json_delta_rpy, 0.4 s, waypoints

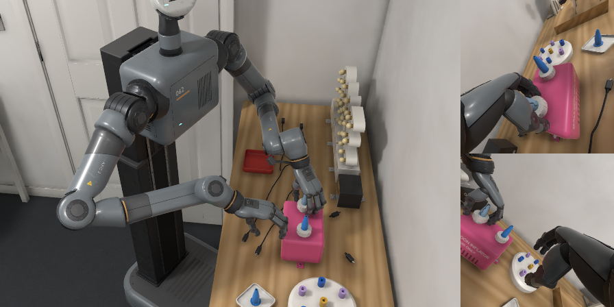R 483 -136 222, 33 7 -94, 81 49 32, 55, tips 17 11 124, 27 82 125, 6 83 125, -16 83 121. L 486 90 126, -2 1 -100, -92 39 2, 52, tips 17 -12 124, 27 -81 125, 6 -81 125, -16 -81 121. Base. Camera 890 -936 1284, -42 63 -66, 83 56 0

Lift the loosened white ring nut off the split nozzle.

{"right": {"position": {"x": 0.1, "y": 0.1, "z": -0.1}, "thumb": {"thumb_x": 0.1, "thumb_y": -0.1, "thumb_z": 0.0}, "index": {"index_x": -0.1, "index_y": 0.2, "index_z": 0.0}, "middle": {"middle_x": 0.0, "middle_y": -0.7, "middle_z": 0.0}, "ring": {"ring_x": -0.4, "ring_y": 0.4, "ring_z": 0.0}}, "left": {"position": {"x": 0.7, "y": 0.6, "z": 1.4}, "rotation": {"roll": -0.8, "pitch": -0.2, "yaw": -49.3}, "thumb": {"thumb_x": 0.0, "thumb_y": -1.0, "thumb_z": 0.0}, "index": {"index_x": 0.5, "index_y": -0.1, "index_z": 0.0}, "middle": {"middle_x": 0.0, "middle_y": -0.5, "middle_z": -0.1}, "ring": {"ring_x": -0.1, "ring_y": -0.4, "ring_z": 0.0}}}
